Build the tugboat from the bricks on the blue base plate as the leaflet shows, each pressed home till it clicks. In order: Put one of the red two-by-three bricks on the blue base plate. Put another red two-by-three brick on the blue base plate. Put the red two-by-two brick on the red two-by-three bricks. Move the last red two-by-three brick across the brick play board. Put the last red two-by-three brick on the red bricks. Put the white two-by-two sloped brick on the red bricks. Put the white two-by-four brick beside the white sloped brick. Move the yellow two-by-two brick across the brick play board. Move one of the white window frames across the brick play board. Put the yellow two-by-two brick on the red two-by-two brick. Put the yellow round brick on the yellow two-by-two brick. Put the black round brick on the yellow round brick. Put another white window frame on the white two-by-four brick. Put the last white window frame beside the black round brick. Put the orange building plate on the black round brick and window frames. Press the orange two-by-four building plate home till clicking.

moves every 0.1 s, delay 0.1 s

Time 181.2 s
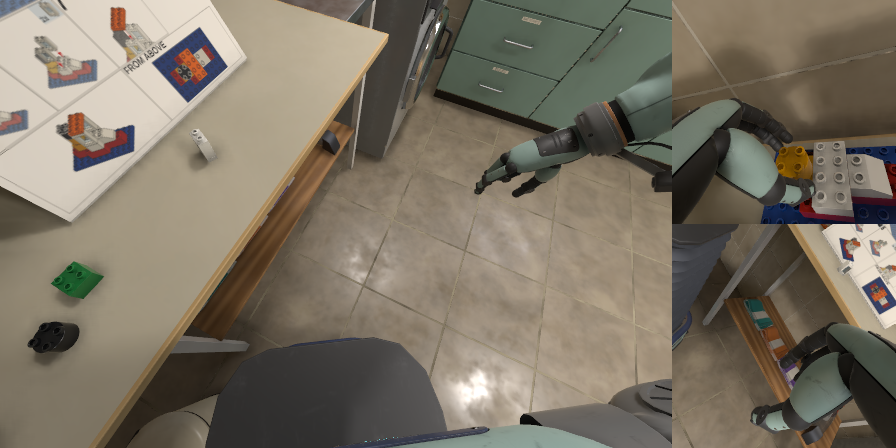C564 R567585307500600499400500508031t512509604i513569605m505537562e628522249 L339568308496591541600501506042t513488604i518434605m504434605e371518217

L501477499500501500500t500507500i500492500m500492500
L500462499499504500500t500507500i500492500
L500451499498508500500
L501448499496513500500
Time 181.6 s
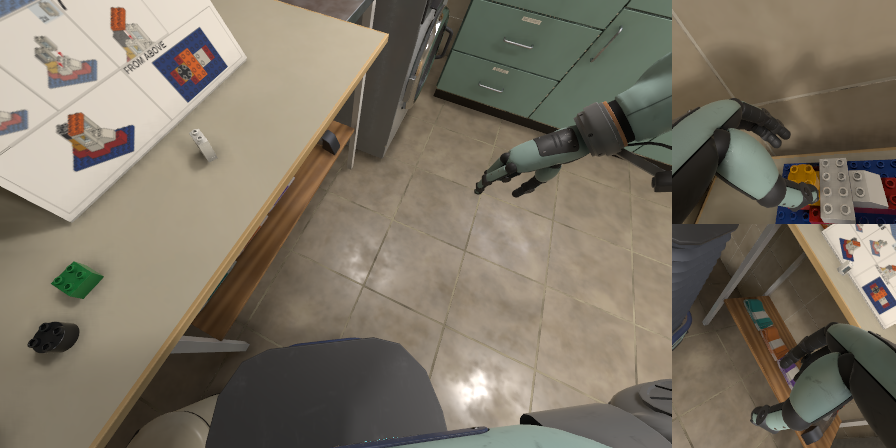C564 R567585307500600499400500508031t512509604i513569605m505537562e628522249 L339558308498591540600501504053t513493604i518428605m504428605e371517216

L501447499495517500500
L503447499495518501500
L507448499496518501500
L514451498496518501500
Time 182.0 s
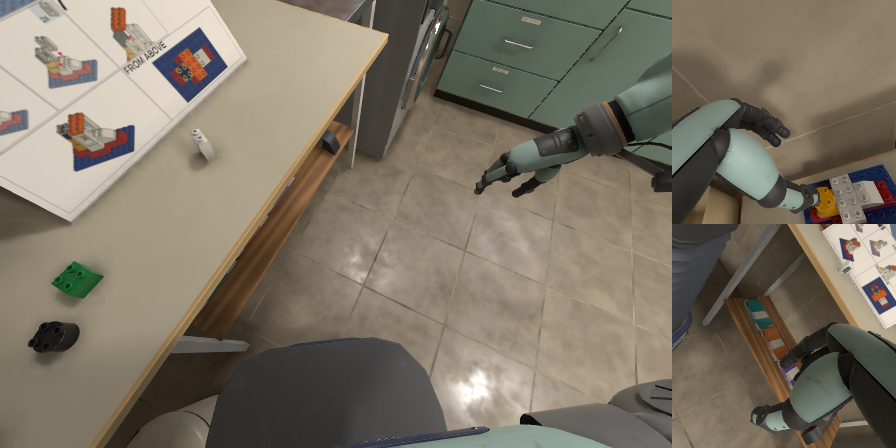C564 R567585307500600499400500508031t512509604i513569605m505537562e628522249 L340533308507594532597501477057t513495604i518426605m504426605e371517217

L522455496495518502500
L532463493495518503500
L540471492496518503500e502497508
L546479490496518502500
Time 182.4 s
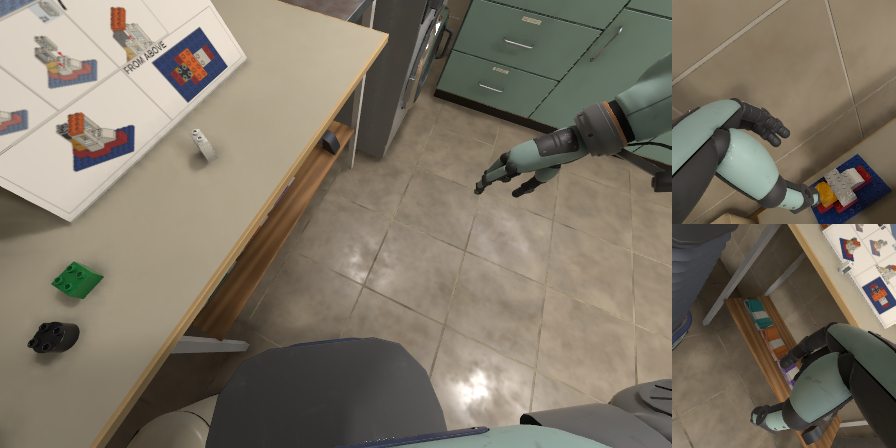C564 R567585307500600499400500508031t512509604i513569605m505537562e628522248 L351515305512597523587501451057t513495604i518426605m504426605e370518224

L550486489496518502500
L550494490496518503500
L550497491496518503500
L551500490496518503500
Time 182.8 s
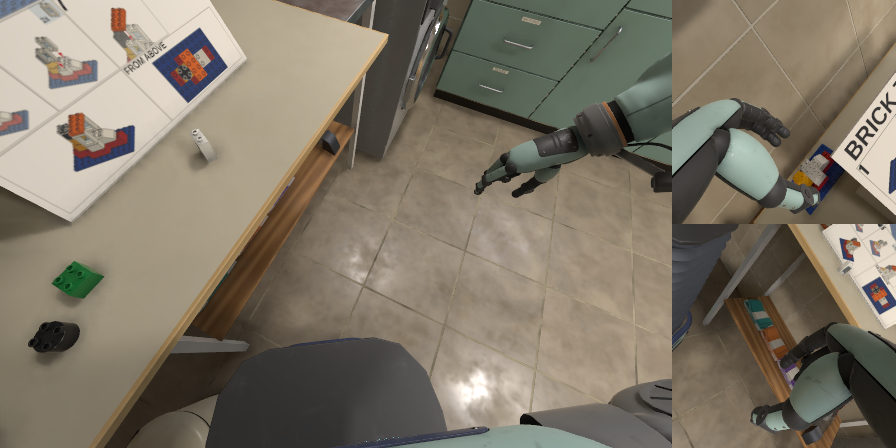C564 R567585307500600499400500508031t512509604i513569605m505537562e628522249 L370510302512598515572502431057t513495604i518426605m504426605e371517224

L552502490496519503500
L552504490496518502500
L552505489497518503500
L551507489497518503500
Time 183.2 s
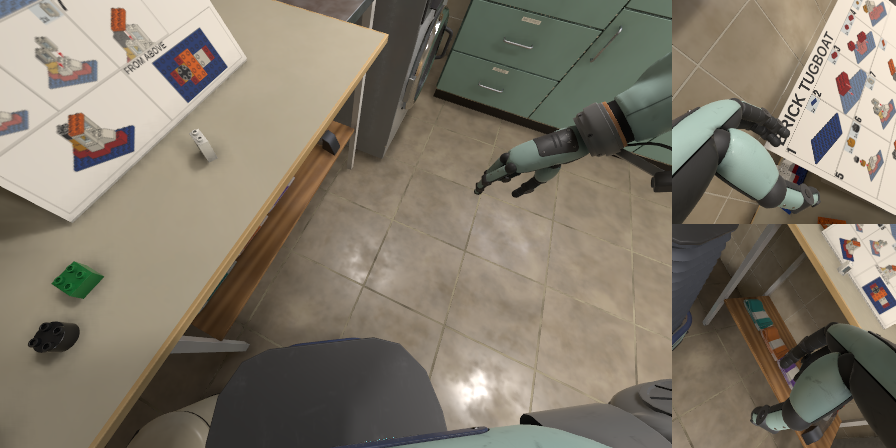C564 R567585307500600499400500508031t512509604i513569605m505537562e628522249 L395511297508600506547501412057t513495604i518426605m504426605e371516226

L550510490497518503500
L544520491498518503500
L535529493498518503500
L519527495498513502500
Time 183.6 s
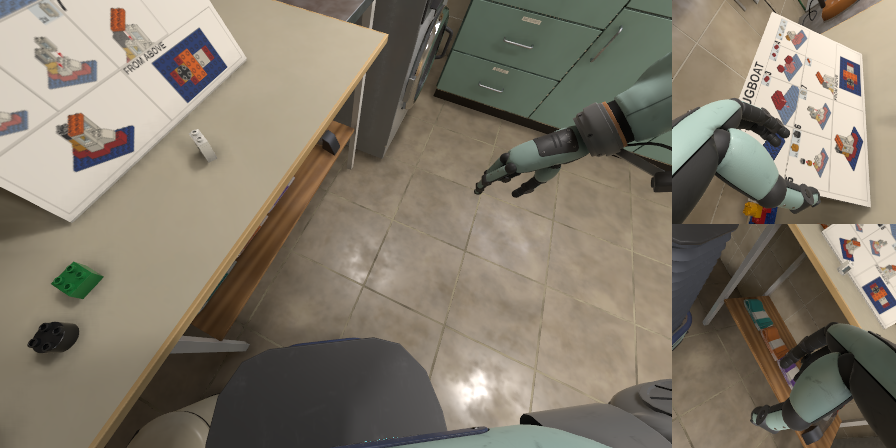C564 R567586307500600499400500508031t512509604i513569605m505537562e628522249 L415518293502600501521501402057t513495604i518426605m504426605e371516230

L506520498499508501500
L501511499500504500500
hold
hold
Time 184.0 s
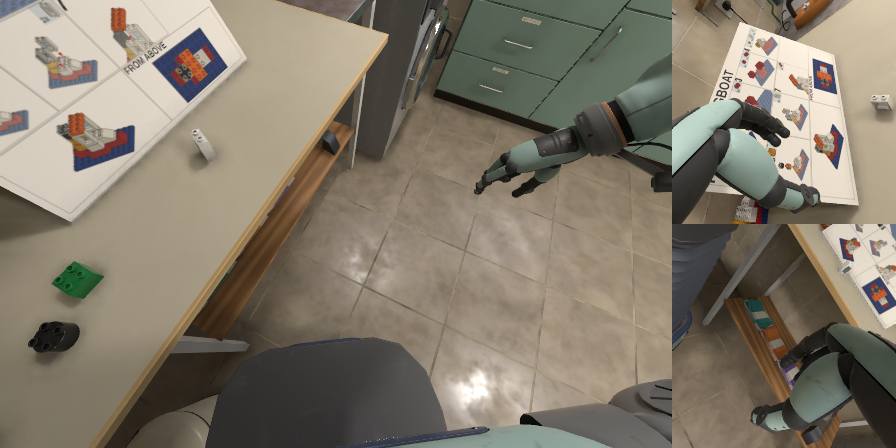C564 R567585307500600499400500508031t512509604i513569605m505537562e628522249 L418526292500600500510500401057t513495604i518426605m504426605e371517226

hold
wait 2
L500500498
hold
L499499498
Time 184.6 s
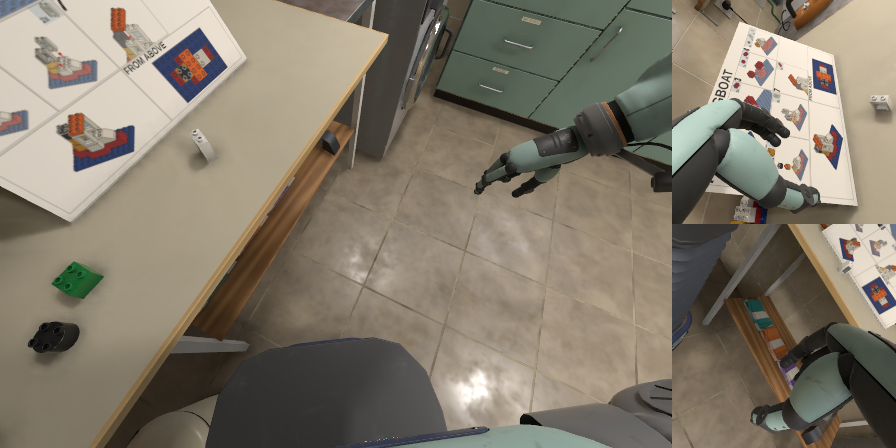C564 R567585307500600499400500508031t512509604i513569605m505537562e628522249 L418526292500600500510500401057t513495604i518426605m504426605e371517225

hold
L500499499
hold
R500495498e502502500 L500495498
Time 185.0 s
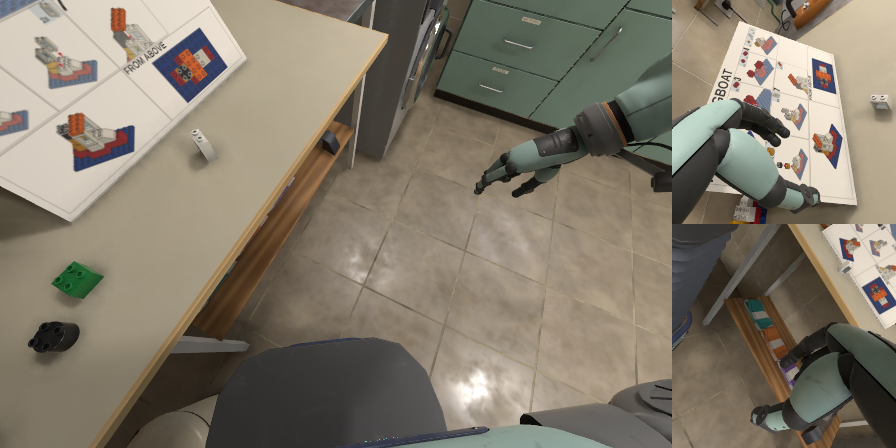C564 R567585307500600499400500508031t512509604i513569605m505537562e628522249 L418526292500600500510500401057t513495604i518426605m504426605e371517225

R501490498501500500500e503502499 L500490497e500492500
R501485497e506503498 L500485497e500487499
R501481496e507505498 L500481497e500482499
R501477497e506502499 L501477497501500500500e501479500
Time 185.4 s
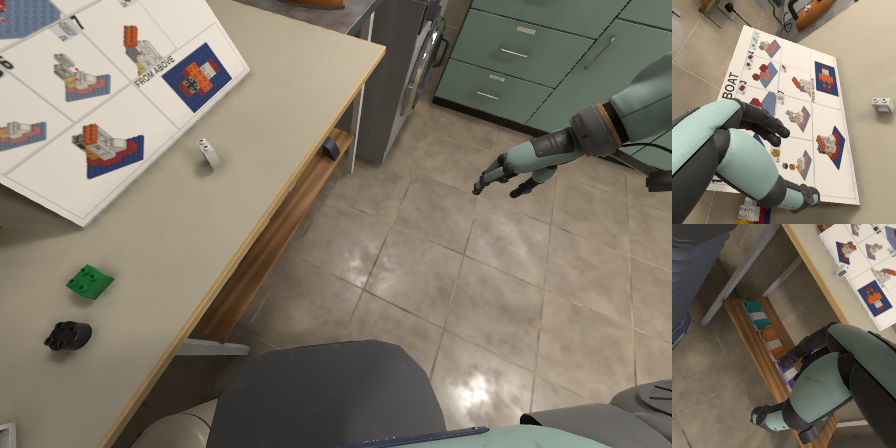C562 R567586309500600500400500508031t512509604i513569605m505537562e629527251 L418527294500600500510500401057t513495604i518426605m504426605e371519227

R501474498e504498499 L501474498e501479503
R500475499e502496500 L500475499e501480503
R500478499e501494500 L499479500e501481501
R500481499e501493500 L500482500e501482500
